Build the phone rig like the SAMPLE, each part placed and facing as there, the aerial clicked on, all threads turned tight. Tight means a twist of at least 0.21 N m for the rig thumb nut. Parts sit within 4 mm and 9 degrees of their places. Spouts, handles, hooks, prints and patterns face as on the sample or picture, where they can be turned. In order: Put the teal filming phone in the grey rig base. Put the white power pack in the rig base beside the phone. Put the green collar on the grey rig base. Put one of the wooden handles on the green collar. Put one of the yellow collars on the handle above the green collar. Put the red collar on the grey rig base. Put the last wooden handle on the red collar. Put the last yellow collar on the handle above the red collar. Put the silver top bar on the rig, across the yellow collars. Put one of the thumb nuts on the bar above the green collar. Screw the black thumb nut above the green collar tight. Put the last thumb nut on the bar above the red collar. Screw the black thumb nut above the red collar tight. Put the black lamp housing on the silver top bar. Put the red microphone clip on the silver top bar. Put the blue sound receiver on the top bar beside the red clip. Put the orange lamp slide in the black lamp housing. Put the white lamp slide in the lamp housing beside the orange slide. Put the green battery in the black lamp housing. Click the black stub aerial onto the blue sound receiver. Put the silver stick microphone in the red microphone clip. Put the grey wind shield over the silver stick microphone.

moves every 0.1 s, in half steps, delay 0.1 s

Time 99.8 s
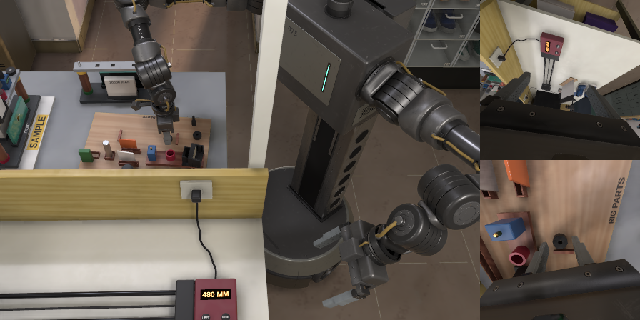C554 R447800486500600500484500599046e425698532 L545713335443582497506500400110e640674357

hold
hold
hold
hold
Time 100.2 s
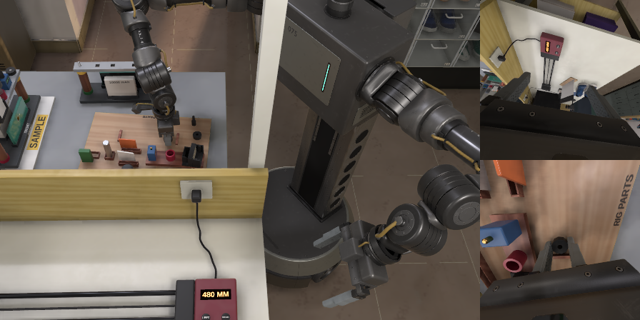C554 R447803486500600500484500599029e425700532 L545713335443582497506500400110e640674357

R500496500
R500478500
R495458503500496500490
R475436517500486500500
R449424535500472500500e501436560
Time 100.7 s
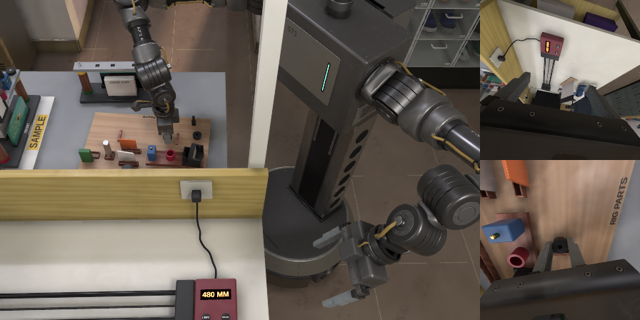C554 R447799486500600500483500599029e425697533 L544713335443582497506500400110e640674357

R422424553500456500500
R403432567500446500500
R389440575502440499500
R386448577500436500500e517466579
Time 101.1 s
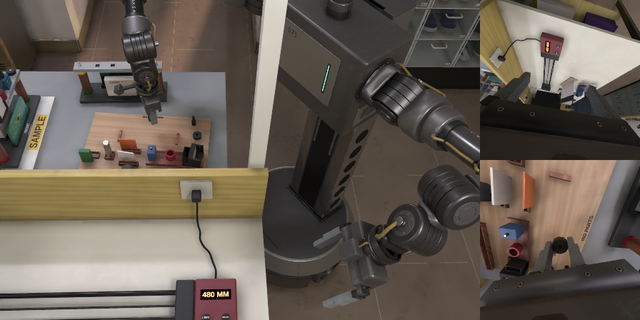C554 R433784495500600499457501590029e426686549 L545713335443582497506500400110e640674357

R386452575501434502500
R386454575501434502500
R385452576501434502500
R386454577501436502500
